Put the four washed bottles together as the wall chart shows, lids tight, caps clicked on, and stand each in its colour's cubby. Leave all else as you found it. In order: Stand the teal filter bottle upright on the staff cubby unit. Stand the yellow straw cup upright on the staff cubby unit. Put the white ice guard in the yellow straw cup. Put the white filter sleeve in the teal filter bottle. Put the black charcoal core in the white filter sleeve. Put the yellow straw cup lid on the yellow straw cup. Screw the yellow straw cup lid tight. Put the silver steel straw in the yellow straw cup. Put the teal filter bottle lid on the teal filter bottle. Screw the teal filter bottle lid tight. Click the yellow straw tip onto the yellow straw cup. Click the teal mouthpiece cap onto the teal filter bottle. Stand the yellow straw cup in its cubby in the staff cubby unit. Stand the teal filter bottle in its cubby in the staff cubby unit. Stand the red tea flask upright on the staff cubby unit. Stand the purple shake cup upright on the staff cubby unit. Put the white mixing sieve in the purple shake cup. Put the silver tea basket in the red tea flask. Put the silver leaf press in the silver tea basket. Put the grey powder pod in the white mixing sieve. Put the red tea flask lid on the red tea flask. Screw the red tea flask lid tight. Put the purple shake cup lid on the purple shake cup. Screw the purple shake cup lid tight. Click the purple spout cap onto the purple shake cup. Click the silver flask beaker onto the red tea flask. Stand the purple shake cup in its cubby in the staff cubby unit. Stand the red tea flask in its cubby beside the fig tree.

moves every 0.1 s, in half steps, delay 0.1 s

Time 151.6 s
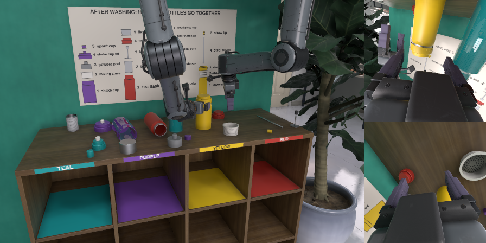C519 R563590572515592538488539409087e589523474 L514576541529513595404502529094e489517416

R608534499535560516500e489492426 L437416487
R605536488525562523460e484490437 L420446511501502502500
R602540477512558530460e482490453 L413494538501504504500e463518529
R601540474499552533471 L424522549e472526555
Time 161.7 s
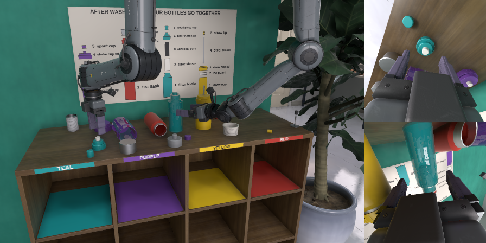C519 R502588545423514562437500422094e605522486 L414598503501600500436500577071e471524437

hold
hold
L496518499
L494534498499500502500
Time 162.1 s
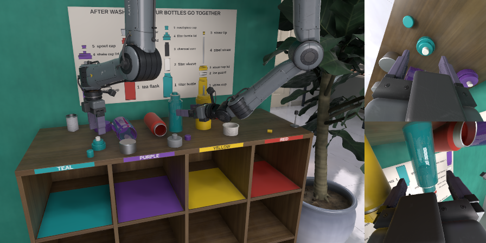C519 R502588546423514562437500422094e605522486 L414599503501600500436500576071e470524437

L496538499
R497500503 L500536500
R479504517 L502534501
R457506534500502500500 L500534500
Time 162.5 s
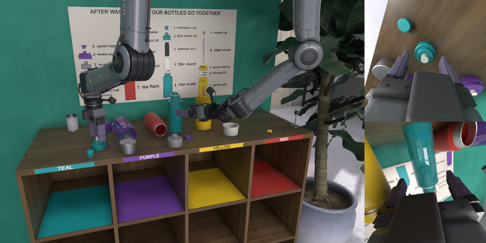C519 R500589547423514562437500422094e603522487 L414608503500600500436500576071e465523436

R452508538 L498532501
R460508532 L498530499
R473506524 L502522501
R481504516500500500460 L502514501500500500460
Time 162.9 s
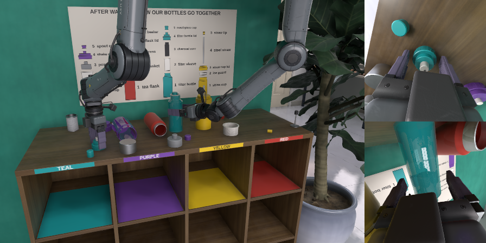C519 R491590554423514563437500423094e592523491 L413614503500600500436500577071e463523437

R492502508500500500460 L500506500500500500460e490498499
R499500502500500500460 L500502500500500500460
R501500498
L502500501
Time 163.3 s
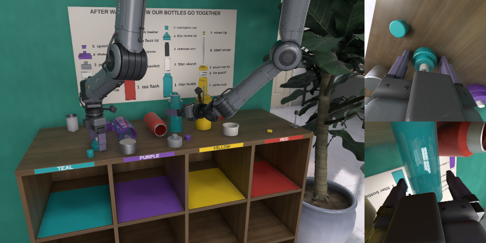C519 R490590555423514563436500423086e590523491 L414615503500600500436500576061e461523437

R500500500500500500460 L500498500500500500460
R500500500500500500460 L500500500500500500490
R500500500500500500490 L500500500500500500490
R500500500498500499490 L502494501500500500490
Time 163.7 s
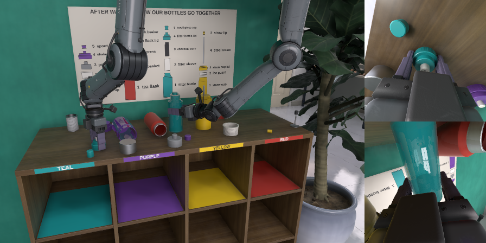C519 R490590555423514563436500423067e590523491 L414615503500600500436500576053e462523437

R500500500498500499490 L507462504499500504500
L520428512500500508500
L537414523501502513500
L554414538501500517500
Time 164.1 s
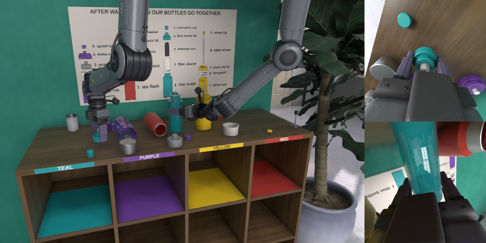C519 R490590555423514563437499423067e590523491 L418602506494600500436496577053e466523432

L569420550501498517500
L577430559502498515500
L580440562501496513500
L582446562501494511500
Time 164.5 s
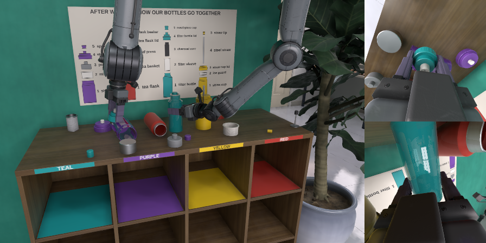C519 R490590555423514563436499423067e590523491 L434586518482598501435487575053e457521429

L587448560503492505500
L590446558504490501500
L592446557503488497500e509508563
L593446553502486494500e527508566
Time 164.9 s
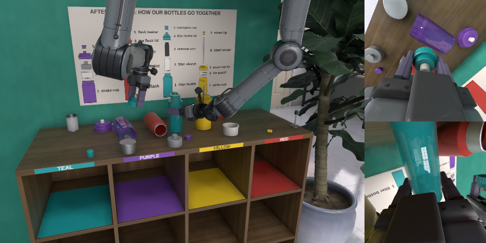C519 R490590555424514563436499423067e590523491 L454574531479598502430484570053e453522440

L598450552501482490500
L600458553502480486500
L605476556501480482500
L604492560499482481500
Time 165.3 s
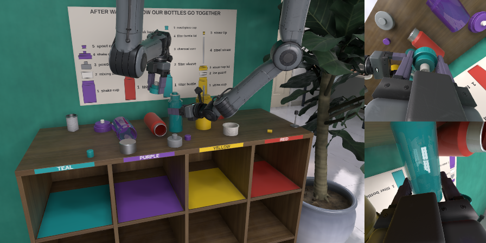C519 R490590555424514563436499423067e590523491 L476565543489599500419491559053e463523455

L590506556501484482500
L570516548502486486500
L538514527500492492500
hold
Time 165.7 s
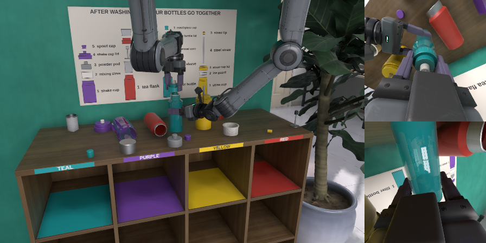C519 R490590555423514563436499423067e590523491 L492567554500600499414500550053e474521465

hold
L501500498
hold
L500506500
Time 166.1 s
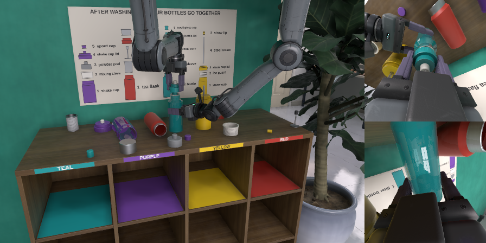C519 R490590555424514563436500423067e590523491 L492567553500600500414500550053e474521465

L498514501
L500518500
L500520500
L500522500
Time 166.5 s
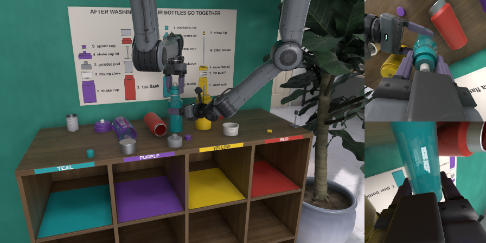C519 R490590555423514563436500423067e590523491 L491571554500600500414500550053e474521465

L500520500
L500514500
L500508500
L500504500
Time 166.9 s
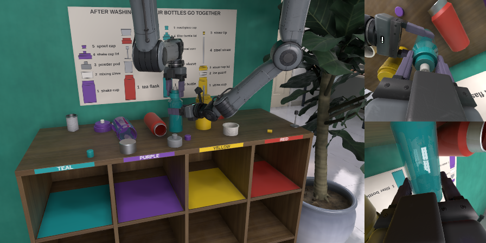C519 R490590555424514563436499423067e590523491 L491574554500600500414500550053e474521465

hold
hold
L500504500502524501500
L500504500502550501500
L500504500500578500500
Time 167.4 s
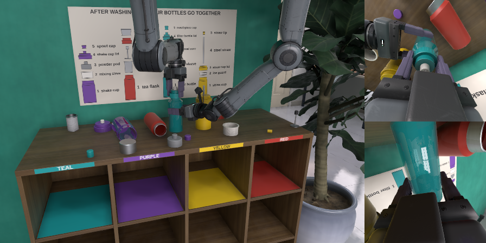C519 R490590555424514563436500423067e590523491 L491574554500600500424500565053e475521465

L500504500500600500500
L500504500502610501500
L500504500502614501500
L500504500500612500500
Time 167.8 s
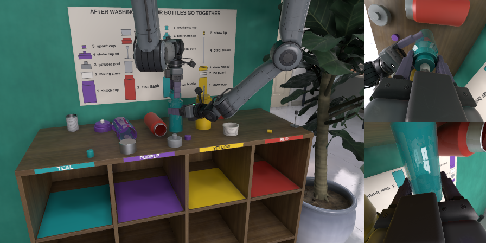C519 R490590555424514563436500423067e590523491 L491574554500600500494500600053e476521465

L500504500500612500500
L500504500502614501500
L500504500502614501500
L500504500500612500500
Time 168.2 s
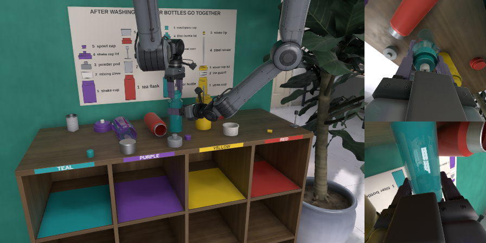C519 R490590555424514563436500423067e590523491 L491574554500600501572500569053e477520467

L500504500500612500500e505492526
L500504500500612500500
L500504500500612500500
L500504500500612500500
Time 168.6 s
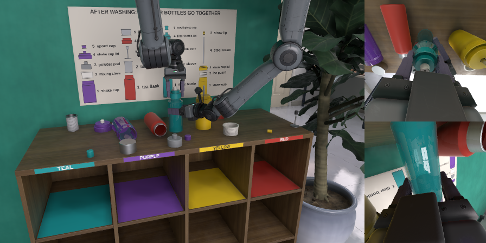C519 R490590555424514563436499423067e590523491 L491574554500600500600500492053e478518472

L501504498502612501500e494496513
L501504498502614501500e493500502
L498504499500614500500e494500498
L498504499500612500500e494500498
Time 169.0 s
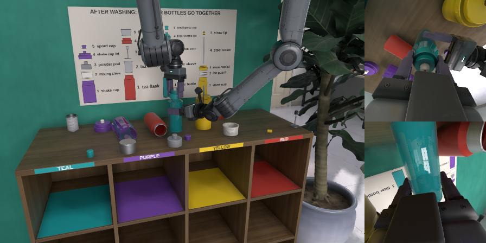C519 R490590555424514563436500423067e590523491 L492575554501600500559500419053e479518474

L498504499502612501500e494502498
L498504499502612501500e494502500
L500504500501608502500e492502498
L500504500502590501500
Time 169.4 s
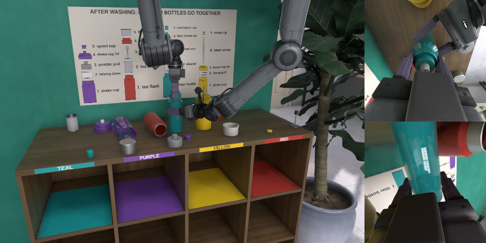C519 R490590555424514563436499423067e590523491 L492575554500600499479500402053e479518475

L498504499502564501512e492502498
L500504500502534501500
hold
hold
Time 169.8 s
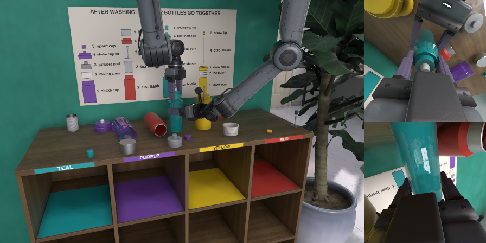C519 R490590555424514563436500423067e590523491 L492575554500600500451500413058e479518475

hold
hold
L498500499500496500500
L500500500500478500500
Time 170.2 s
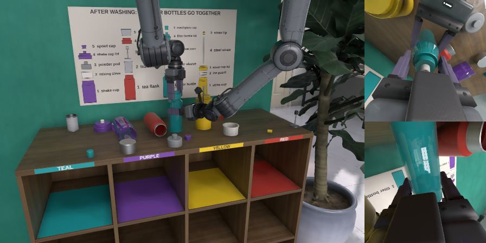C519 R490590555423514563437499423067e590523491 L491575554500600500452500412065e478518474

L500500500500452500500
L500500500500422500500
L500500500500400500500
L500500500500392500500
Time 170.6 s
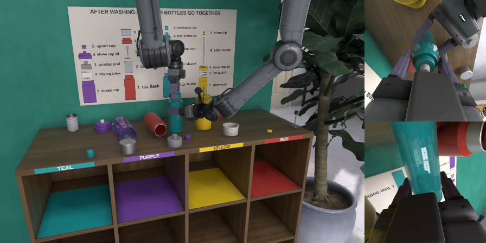C519 R490590555423514563437499423067e590523491 L491575554500600500506500400065e478519471

L500500500500390500500
L500500500500390500500
L500500500502390501500
L500500500502390501500
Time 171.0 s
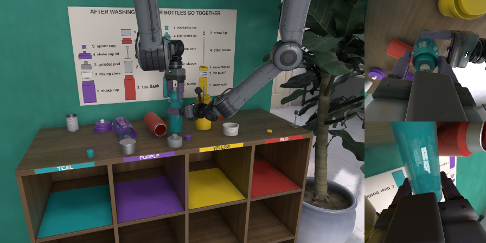C519 R490590555423514563437499423067e590523491 L491575554500600500579500439065e477521466

L500500500500390500500
L499500502500390500500
L500500500500398500500
L500500500500438500500
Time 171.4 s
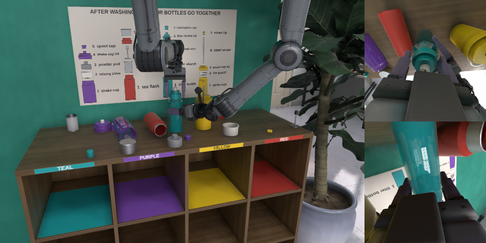C519 R490590555423514563436499423067e590523491 L491575554500600500598500517065e475521465

L500500500500478500500
hold
hold
L500500500500454500500
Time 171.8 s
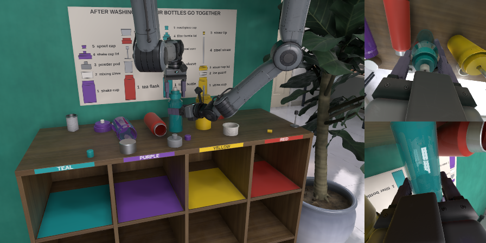C519 R490590555423514563436499423067e590523491 L491575554500600500596500527065e475521464

L500500500500406500500
L500500500500392500500
L500500500500390500500
L500500500500390500500
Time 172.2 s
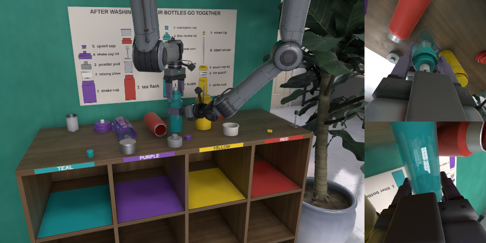C519 R490590555424514563436499423067e590523491 L491575554500600500549500587065e474521465

L500500500500390500500
L500500500500390500500
L500500500500390500500
L500500500500390500500
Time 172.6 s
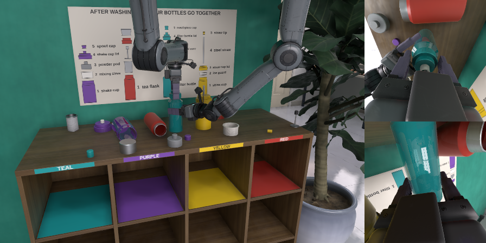C519 R490590555424514563436499423067e590523491 L491575554500600500467500594065e474520468

L500500500499394502500
L502500499499414502500
L500500500500440500460
L500500500498468499460
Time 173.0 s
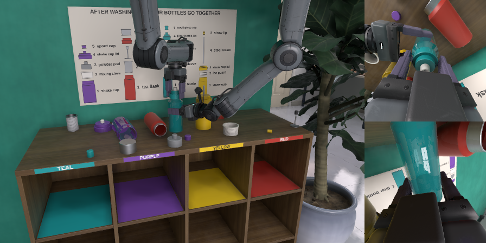C519 R490590555423514563437499423067e590523491 L491575554500600500414500551065e475519472

L500500500500490500460
hold
hold
L500500500500502500460
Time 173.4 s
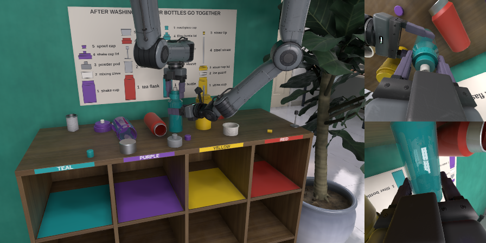C519 R490590555423514563436500423067e590523491 L491575554500600500413500550053e475519472

L500500500500502500490
L500500500500500500490
L500500500500504500490
L500500500500522500500
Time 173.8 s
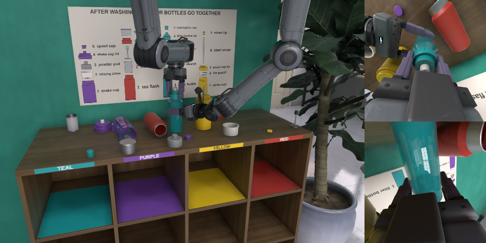C519 R490590555424514563436499423067e590523491 L491575554500600500414500551053e475519472

L500500500500544500500
L500500500500570500500
L498500499500592500500
L498500499500602500500
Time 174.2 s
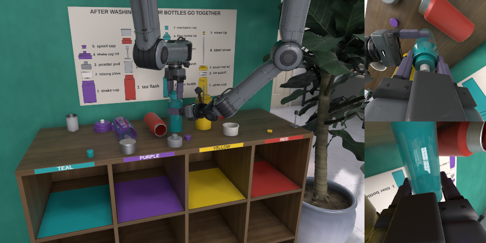C519 R490590555423514563436499423067e590523491 L491575554500600500450500587053e474520469

L500500500500602500500
L500500500499602502500
L500500500501602502500
R500500500501500498500 L499500502500602500500
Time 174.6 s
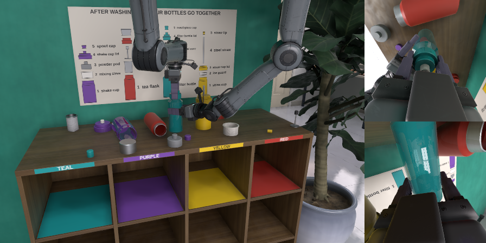C519 R490590555423514563437500423067e590523491 L491575554500600500527500596053e474521466

L499500502500602500500
L500500500502602501500
L500502500502602501500
L499502502499602502500
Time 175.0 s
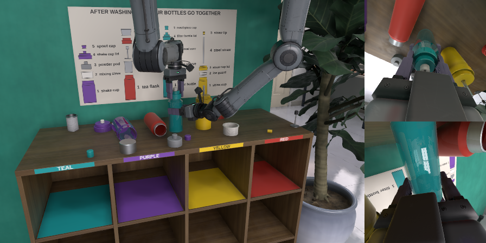C519 R490590555424514563436500423067e590523491 L491576554500600501587499549053e475521464

L499500502499602502500
L500502500502602501500
L500502500502602501500
L500500500502596501500
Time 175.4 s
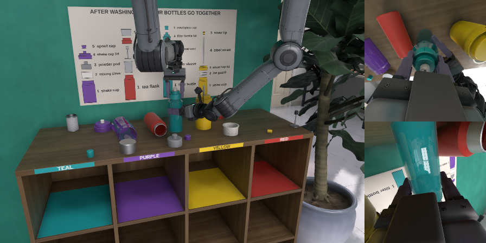C519 R490590555424514563436500423067e590523491 L491576554501600500596500472053e476521465

L499500502500590500500
L499502502500578500500
L500502500502566501500
L501502498502560501500
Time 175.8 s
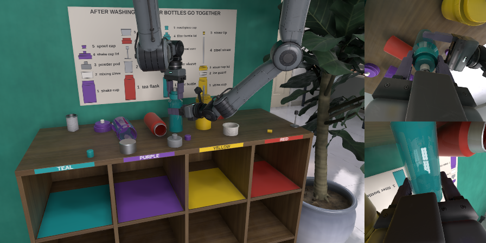C519 R490590555425514565434500424067e590523490 L492576554501600501565500424054e477521466

L500502500499554502500
L499502502499540502500e501494517
L498502499500530500500
L499502498500518500500
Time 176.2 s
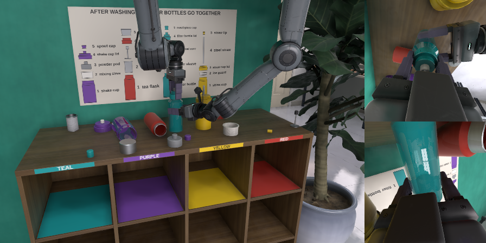C519 R490590555425515565435500424067e590523490 L491576554501600500540500408052e477520469

hold
hold
hold
R498500499500492500528 L500502500500506500513
hold
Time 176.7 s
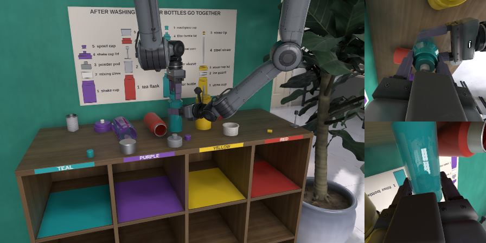C519 R490590555425514565434500424066e590523490 L491576554500600500539500408052e477520469

hold
hold
hold
hold
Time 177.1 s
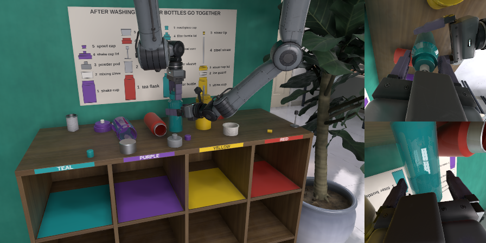C519 R489590555424514563436500423094e590523491 L492576554500600500537500407065e477520469

R503500497 L496496499
R513498489 L474488489502494501500
R527496476499500502500 L449484473502486501500
R544494460495502503500 L423494456503476503500
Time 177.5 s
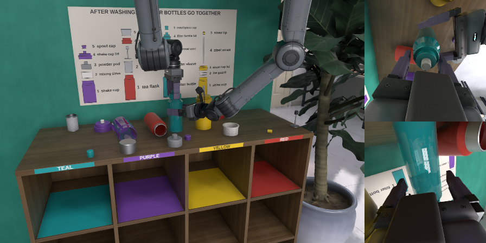C519 R492590553423514562437500422094e594523490 L486574551500600501541501409065e478521465

R558494450488508505500 L405506446505466504500
R562502449465522513500 L397514438505460504500
R560508455440538523460e543492414 L398518434507454504477
R562510470433548525460 L403522429510446503500
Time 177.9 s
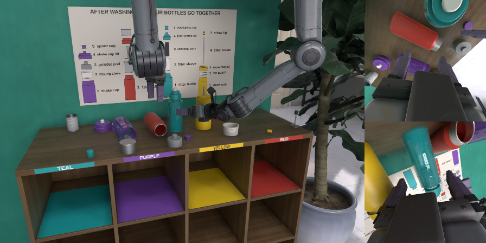C519 R506590542432525569426474438094e607522477 L464576538497600506566506425065e473524449

R567510483435552525460 L409526423510440503500
R571506499437554524500 L414530420512430503500
R575506508438556520460 L419532417516422502500
R579506514441556519462 L423532412518416501500
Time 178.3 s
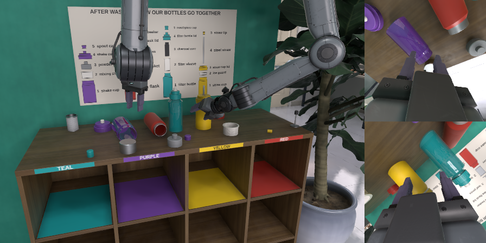C519 R522591541456552573419441493054e612519462 L445583520491599512595513471042e465522426

R587506514443558519500 L425534413519412499500
R596506514443560519500 L426536415518412497500
R601508511443560519500e503490468 L422540416516414496500
R607510509445562518500e498492470 L423548420516418496500
